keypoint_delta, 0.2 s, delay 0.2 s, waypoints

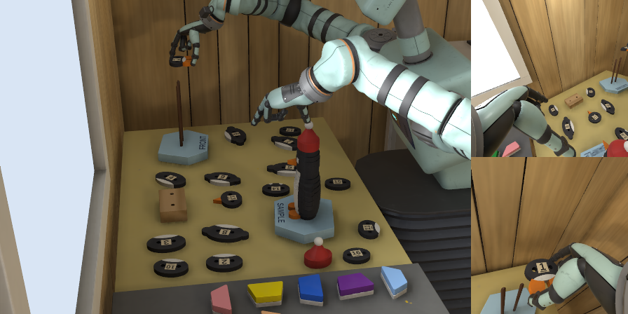R -151 559 1676, -27 91 -30, -74 0 67, 44, tips 13 1 104, 13 79 106, 5 37 53. L 72 514 1164, -4 87 50, 100 0 7, 61, tips 13 11 103, 13 -89 104, 5 -36 63. Base. Camera 805, -1 45 89, 100 2 0

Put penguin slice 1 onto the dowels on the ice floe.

R500505490489500510511500490t501510501i500490501m500500500 L500500501505499499496500499t500500500i501500500m500500500 B500499500
